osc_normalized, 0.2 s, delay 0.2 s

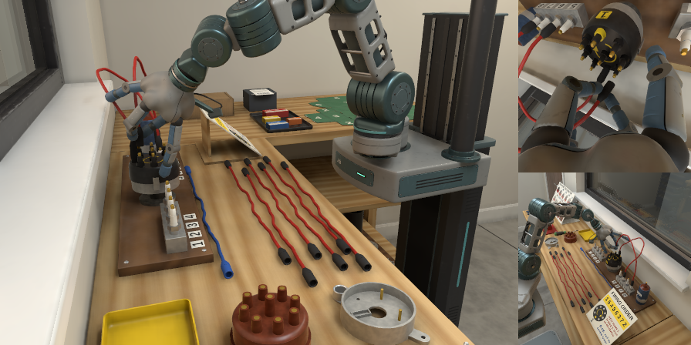R 690 64 1040, 51 -50 -70, 75 65 9, 10, tips 0 -17 156, 96 0 157, 0 11 156, -97 0 156. Base. Camera 755 963 1283, -32 -88 -36, -94 34 -2

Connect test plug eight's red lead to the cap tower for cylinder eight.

[0.001, 0.002, -0.001, 0.000, 0.000, 0.000, 1.00, 0.000, 0.000, 0.000, 0.000, 0.000, 0.000, 0.000, 0.000, 0.000, -0.013, 0.000, -0.002, 0.000, 0.000, 0.000]
